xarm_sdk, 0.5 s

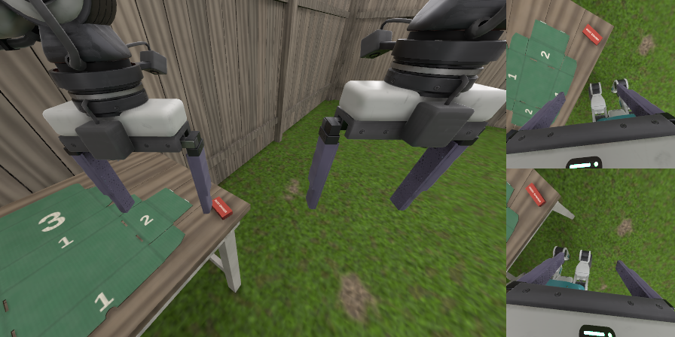R 337 -159 266, 0 0 -100, 0 -100 0, 128. L 340 152 246, 0 0 -100, 0 -100 0, 128. Base. Camera 156 1 471, 78 1 -62, 2 -100 0
right.set_servo_cartesian([336.9, -159.3, 266.1, -180.0, 0.0, 0.0])
right.set_gripper_position(850)
left.set_servo_cartesian([340.0, 152.2, 245.7, 179.9, 0.0, 0.1])
left.set_gripper_position(850)
base.move(0.0, 0.0, 0.0)

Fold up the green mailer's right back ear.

right.set_servo_cartesian([337.2, -158.3, 266.1, -180.0, 0.0, 0.0])
left.set_servo_cartesian([340.0, 153.6, 244.7, 179.9, 0.0, 0.1])
base.move(21.8, 2.9, 15.0)
